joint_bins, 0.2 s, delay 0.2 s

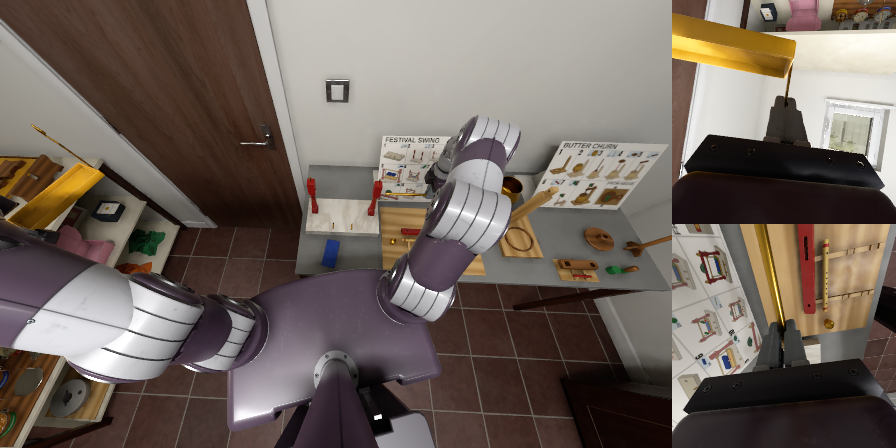R joints 38 31 47 62 -1 41 -113, 409 -465 215, -1 0 -100, -97 25 1, 9. L joints 55 3 17 104 -4 -1 4, 362 617 535, 48 68 -55, -82 57 0, 3. Torso joints 904. Base. Camera 5 -14 920, 45 -10 -89, -21 -98 0

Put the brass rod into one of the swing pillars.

128 128 128 128 128 128 128 1 128 127 129 127 130 128 126 0 128 128 128 128
